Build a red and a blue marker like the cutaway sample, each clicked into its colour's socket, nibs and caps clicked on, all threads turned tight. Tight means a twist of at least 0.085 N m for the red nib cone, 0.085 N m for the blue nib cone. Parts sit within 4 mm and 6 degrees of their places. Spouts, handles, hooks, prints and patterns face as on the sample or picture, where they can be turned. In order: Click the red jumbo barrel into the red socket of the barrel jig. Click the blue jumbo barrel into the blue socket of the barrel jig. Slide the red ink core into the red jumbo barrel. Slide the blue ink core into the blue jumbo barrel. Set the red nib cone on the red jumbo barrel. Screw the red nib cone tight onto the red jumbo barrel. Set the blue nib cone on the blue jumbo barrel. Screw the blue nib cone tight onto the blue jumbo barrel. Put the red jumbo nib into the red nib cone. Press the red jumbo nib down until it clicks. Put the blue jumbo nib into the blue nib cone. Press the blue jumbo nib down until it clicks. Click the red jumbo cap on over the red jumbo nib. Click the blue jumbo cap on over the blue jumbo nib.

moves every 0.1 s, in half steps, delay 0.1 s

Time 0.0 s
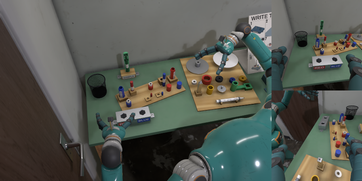C550 R576707464426545450447507585126t500425646i512574647m488574647e668731468 L466707390495537593600501505126t500575645i512426647m488426647e477731276

hold
L502494500502500500500
L511472498508502500500e500496500
L524436495518506500500e501488496
L539400490529508500500e498482500
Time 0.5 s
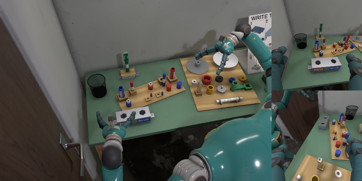C550 R576707464426545450447507585126t500425646i512574647m488574647e668731467 L469699390497530595600501503126t500575645i512426647m488426647e477730276

L553374482535512501500e496478499
L567362473539516500500e496478499
L575368465539518500500e498478500
L573386462535518501500e498484498
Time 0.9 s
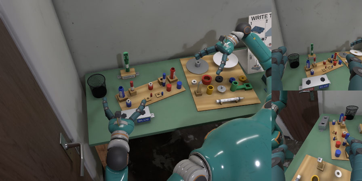C550 R576707464426545450447507585126t500425646i512574647m488574647e668731468 L483670384508503600600502492126t500575645i512426647m488426647e477725275

L560412466527516499500e501484496
L540446476516510499500
L517480489508504500500
L504494499
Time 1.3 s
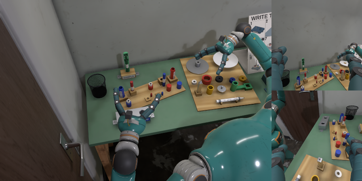C550 R576707464426545450447507585126t500425646i512574647m488574647e668731468 L493657379515490598599503485126t500575645i512426647m488426647e477722275

hold
hold
R498496498t500502500i500498500m500498500
R497492495t500511500i500489500m500489500
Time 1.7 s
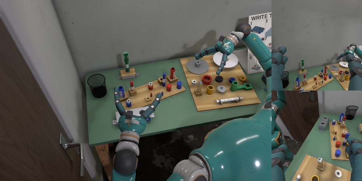C550 R576706464426545450447507585126t500425646i512573647m488573647e668731468 L493657379516490598599503485126t500575645i512426647m488426647e476722275

R496492497t500512500i500488500m500488500
Rt500511499i500489499m500489499
R500500500t500508499i500490499m500490499
Rt500506500i500489500m500489500
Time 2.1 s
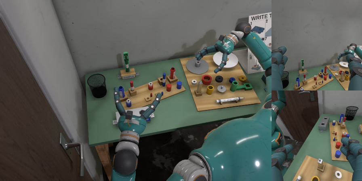C550 R576705464426545450447507585103t500439645i512559647m488559647e668730468 L493657379516490598599503485126t500575645i512426647m488426647e476722275

Rt500506500i500488500m500488500
Rt500506500i500487500m500487500
Rt500507500i500488500m500488500
R498496498t500508500i500488500m500488500
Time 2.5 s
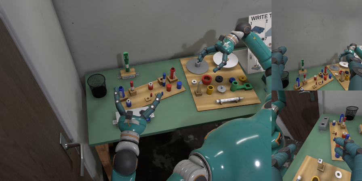C550 R576706464426545450447507585081t500447646i512544646m488544646e668730468 L493657379516490598599503485126t500575645i512426647m488426647e476722275

R494484491495500505500t500508500i500488500m500488500e500494502
R484464480486498509500t500509500i500489500m500489500e500486502
R476442470477498514500t500509500i500495500m500495500e499478504
R469418463466498517500t500509500i500496500m500496500e499470506
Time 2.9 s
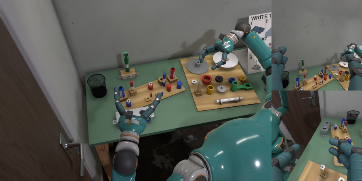C550 R572697460424536445446512583059t500457646i512532647m488532647e667727469 L493657379516490598599503485126t500575645i512426647m488426647e477722275

R465402460455498519500t500511500e499466506
R469386465447502520500t500503500i500496500m500496500e501460504
R471378473441504518500t500513498i500488498m500488498e504458503
R472378488436506515500t500502500i500499500m500499500e504458501
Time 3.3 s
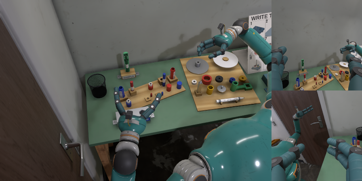C550 R565673452421503438443535574046t500465645i512528646m488528646e667718470 L493657379516490598599503485126t500575645i512426647m488426647e476722275

R474384505432508512500t500512498i500493499m500493499e504458499
R477398520433510508500t500499501i500505501m500505501e507462497
R481418533440510506500e507470497
R484436536448510503500t500496501e505474497
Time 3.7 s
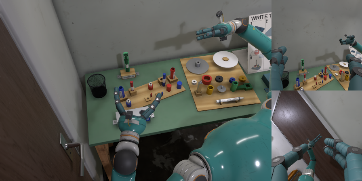C550 R560650455419470450444564553040t500471645i512527646m488527646e668710469 L493657379516490598599503485126t500575645i512426647m488426647e476722275

R489454532457508501500e507478495
R493472523471506500500
R495488513486504499500
hold
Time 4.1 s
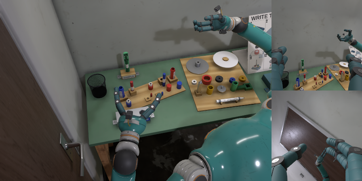C550 R558643461417460462446574540044t500469646i512529647m488529647e669706469 L493657379516490598599503485126t500575645i512426647m488426647e477722275

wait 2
R500500500500500500500
R499496504496500501500
R498490510489502502500
R495484515484504501500e502490498
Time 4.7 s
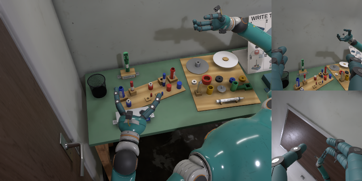C550 R558642462417459463446575538044t500469646i512529647m488529647e669706469 L493657379516490598599503485126t500575645i512426647m488426647e477722275

R491478523475506501500e500482498
R489474532467508501500e500484498 L500500498
R487474544460512498500
R484480556454514496500
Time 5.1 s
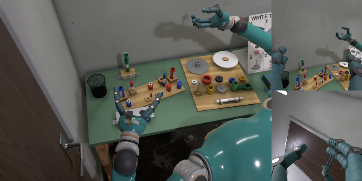C550 R556637468415453477448582524044t500469646i512529647m488529647e669703469 L493657379516490598599503485126t500575645i512426647m488426647e477722275

R485488564446516495500
R483502572440516492500
R482518576437518487500e505472495
R484538576434522482500e502474492
